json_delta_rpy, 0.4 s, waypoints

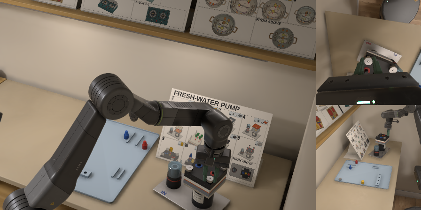R 408 -495 188, 0 0 -100, -4 100 0, 23. Base. Camera -711 -540 1219, 81 17 -56, 23 -97 4

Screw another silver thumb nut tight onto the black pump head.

{"arm": {"position": {"x": 0.1, "y": 0.4, "z": -0.8}, "rotation": {"roll": 0.0, "pitch": 0.1, "yaw": -26.8}, "grip": 0.30}}
